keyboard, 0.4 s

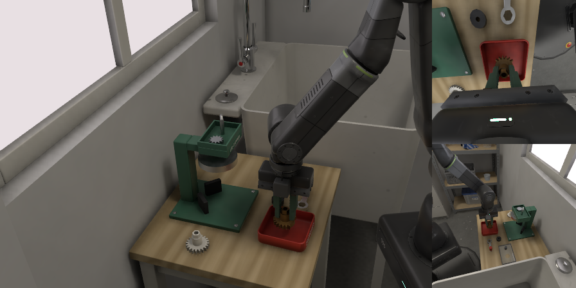R 110 698 815, 0 100 0, 93 0 -36, 22. Camera 761, -4 53 85, 100 7 0

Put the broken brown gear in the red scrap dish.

> f26 x22
